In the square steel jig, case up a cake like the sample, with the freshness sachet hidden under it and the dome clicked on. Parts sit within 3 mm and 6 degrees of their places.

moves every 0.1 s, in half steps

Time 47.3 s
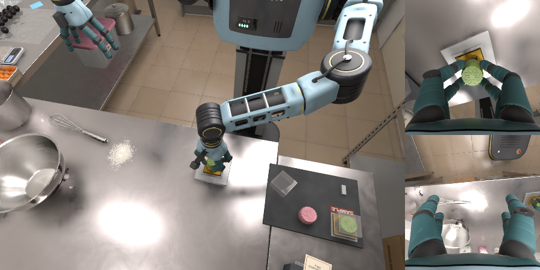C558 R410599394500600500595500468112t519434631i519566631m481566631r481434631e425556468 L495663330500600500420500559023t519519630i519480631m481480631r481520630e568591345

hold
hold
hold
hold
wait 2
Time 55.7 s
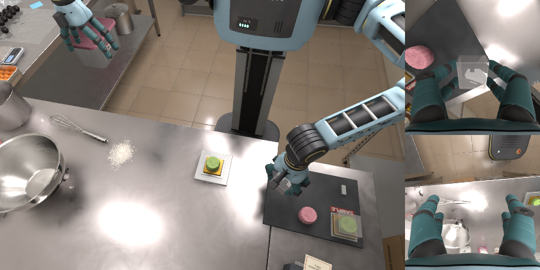C558 R410599394500600500595500468112t519434631i519566631m481566631r481434631e425557468 L546663313500600499433501574046t519531631i519469631m481469631r481531631e615588342

L411424530500472500500e435464485
L390436536500464500500
L376454542500460500500
L369468544500456500500
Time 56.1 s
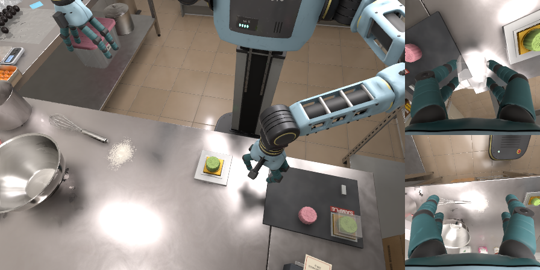C558 R410599394500600500595500468112t519434631i519566631m481566631r481434631e425557468 L528653319501600500420501559046t519531631i519469631m481469631r481531631e603583340

L367480547500456500500
L367492547500456503500
L368506546500458503500
L375516544500460503500
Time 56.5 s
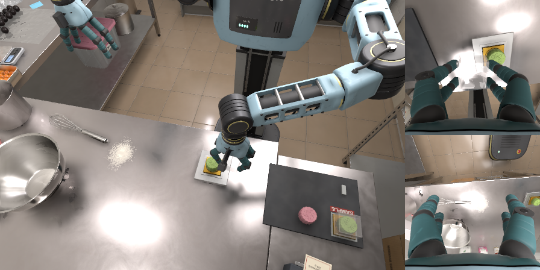C558 R410599394500600500595500468112t519434631i519566631m481566631r481434631e425557468 L506652326501600500407501538046t519531631i519469631m481469631r481531631e583584340

L401530535499468501500
L435538525499478501500
L467532513
hold
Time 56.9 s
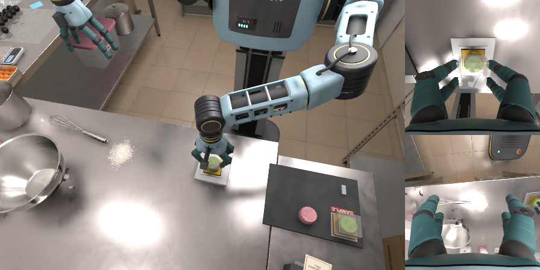C558 R409599394500600500595500468112t519434631i519566631m481566631r481434631e425557468 L495657330501600500403501526046t519531631i519469631m481469631r481531631e569587344

hold
L504500501499500501500
L504500501
hold
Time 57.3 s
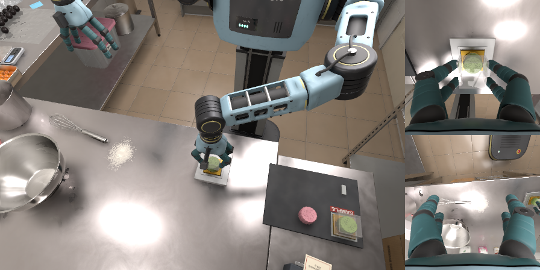C558 R410599394500600500595500468112t519434631i519566631m481566631r481434631e425557468 L495657330500600500403500526046t519531631i519469631m481469631r481531631e569588344

hold
hold
hold
hold
hold
L504498501
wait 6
L503514503500498500500
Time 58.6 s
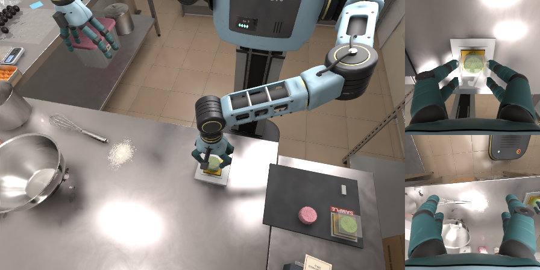C558 R410599394500600500595500468112t519434631i519566631m481566631r481434631e425557468 L495657329500600500403500526046t519531631i519469631m481469631r481531631e569588344

L502530504
L502542504
L501542501
L501530501
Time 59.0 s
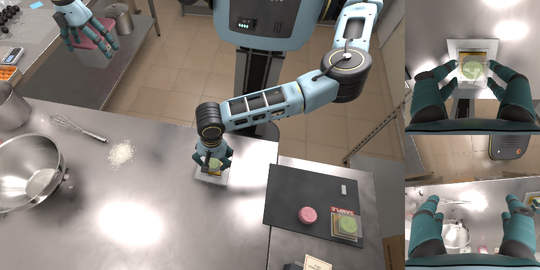C558 R410599394500600500595500468112t519434631i519566631m481566631r481434631e425557468 L495664330501600500403501525048t519532631i519468631m481468631r481532631e568591345

L501520501
L501512501
L503510503
L504510501
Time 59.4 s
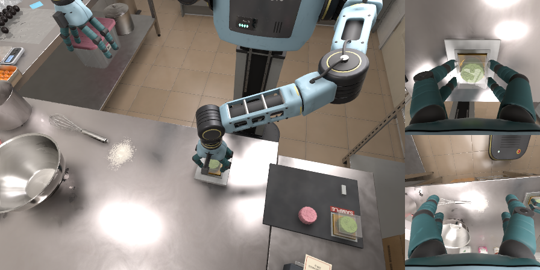C558 R410599394500600500595500468112t519434631i519566631m481566631r481434631e425557468 L495665330500600500403500525050t519533631i519466631m481467631r481533631e568592345

L504512501
L504516501
L504516501
L503516503
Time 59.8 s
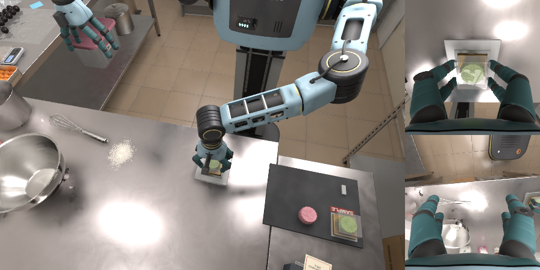C558 R410599394500600500595500468112t519434631i519566631m481566631r481434631e425557468 L495666330500600500403500525050t519533631i519466631m481466631r481533631e568592345

hold
L504514501500500500500
L504514501
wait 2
L504506501t500497499i500506499m500506499r500495499
L504500501503500500500t500501500i500500501m500501500r500501500
Lt500502500i500498500m500498500r500502500
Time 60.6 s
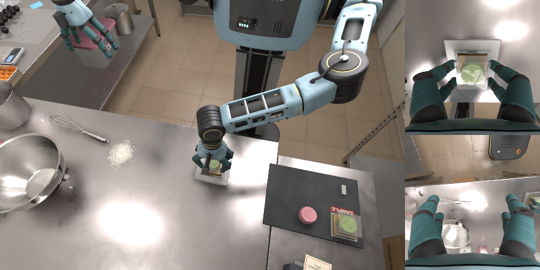C558 R410599394500600500595500468112t519434631i519566631m481566631r481434631e425557468 L495666330500600500403500525052t519534630i519466630m481466631r481534631e568592345

L503496503t500504500i500496500m500496500r500504500
L503480503t500505500i500495500m500494500r500505500
L503456503
L505422507i500498500m500498500
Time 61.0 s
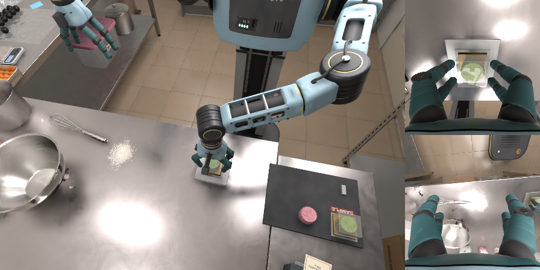C558 R409599394500600500595500468112t519434631i519566631m481566631r481434631e425557468 L495664330500600501403500525061t519539631i519461631m481461631r481538631e568591345

L508398515
L521394540
L532406563
L537432576
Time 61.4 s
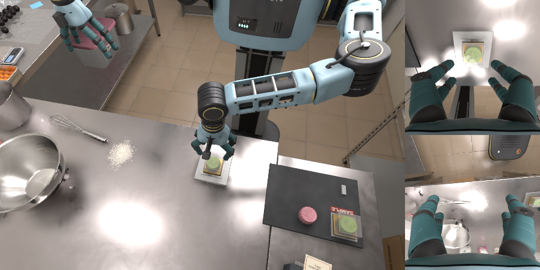C558 R409599394500600500595500468112t519434631i519566631m481566631r481434631e425557468 L497648334499600500403499525062t519539631i519461631m481460631r481539631e573583343

L534456570
L524476548
hold
hold
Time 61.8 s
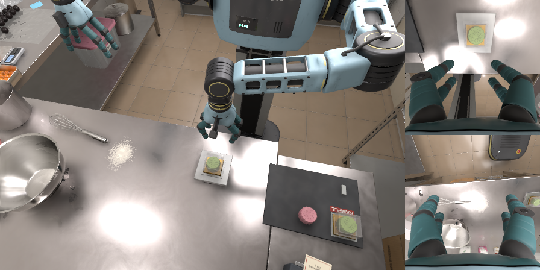C558 R410599394500600500595500468112t519434631i519566631m481566631r481434631e425557468 L501642343499600500403500525062t519539631i519461631m481460631r481539631e577579342

hold
hold
hold
hold
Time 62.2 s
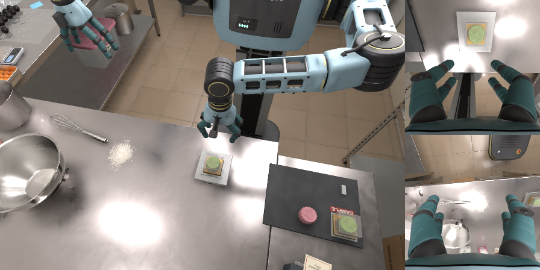C558 R410599394500600500595500468112t519434631i519566631m481566631r481434631e425557468 L501642343500600501403500525062t519539631i519461631m481460631r481539631e577579342

hold
hold
hold
hold
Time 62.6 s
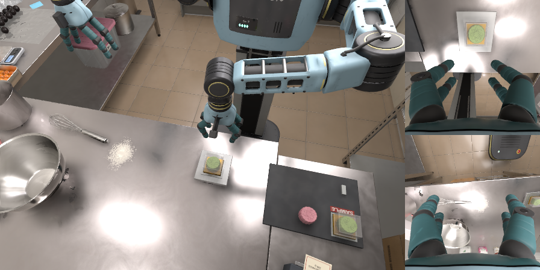C558 R410599394500600500595500468112t519434631i519566631m481566631r481434631e425557468 L501642343500600501403500525062t519539631i519461631m481460631r481539631e577579342

hold
hold
hold
hold
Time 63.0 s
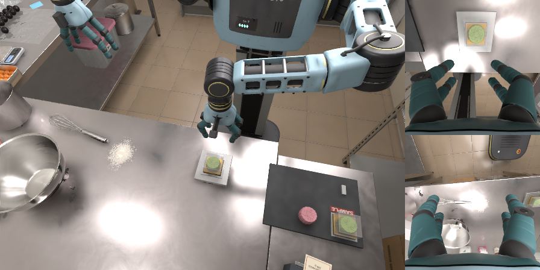C558 R410599394500600500595500468112t519434631i519566631m481566631r481434631e425557468 L501642343500600501403500525062t519539631i519461631m481460631r481539631e577579342

done
